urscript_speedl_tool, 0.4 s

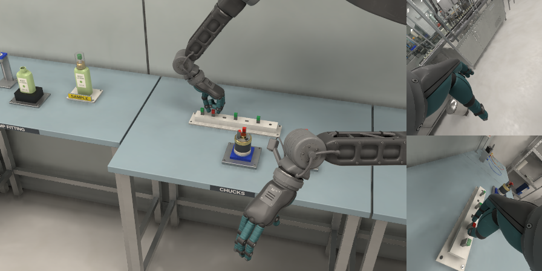R 37 1112 1589, 0 100 0, 97 0 -25, 9, tips 15 29 125, 15 65 125, 6 43 74, -10 40 66. L 120 879 779, 0 100 0, 74 0 67, 96, tips 15 12 123, 21 -106 124, 4 -106 125, -13 -107 122. Base. Camera 1171, 0 61 79, 100 0 0

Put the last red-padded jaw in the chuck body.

speedl(in_tool([0.000, 0.000, 0.000, 0.00, 0.00, 0.00]), a=5) # right
rq_move(252) # right
set_thumb([0.000, 0.015, 0.000]) # right
set_index([0.001, -0.010, 0.000]) # right
set_middle([0.000, 0.000, 0.000]) # right
set_ring([0.000, 0.000, 0.000]) # right
speedl(in_tool([0.000, 0.000, 0.000, 0.00, 0.00, 0.00]), a=5) # left
rq_move(0) # left
set_thumb([0.000, 0.000, 0.000]) # left
set_index([0.000, 0.000, 0.000]) # left
set_middle([0.000, 0.000, 0.000]) # left
set_ring([0.000, 0.000, 0.000]) # left
set_base([0.000, 0.000, 0.000])
